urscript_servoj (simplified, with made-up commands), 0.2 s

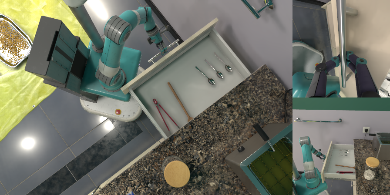R joints -70 20 124 153 -75 -16, 292 193 28, 55 -45 -70, 55 -44 71, 0, tips 0 -1 119, 10 3 121, -10 3 121. Torso joints 372. Camera 308 -195 1302, -3 10 -99, 97 25 -1
servoj([-1.2247, 0.3569, 2.1723, 2.6626, -1.3140, -0.2824])
rq_move(255)
set_thumb([0.000, -0.001, 0.119])
set_index([0.010, 0.003, 0.121])
set_middle([-0.010, 0.003, 0.121])
set_torso([0.372])

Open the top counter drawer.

servoj([-1.2504, 0.3568, 2.1568, 2.6937, -1.3392, -0.2764])
set_thumb([0.000, 0.022, 0.102])
set_index([0.010, -0.015, 0.111])
set_middle([-0.010, -0.015, 0.111])
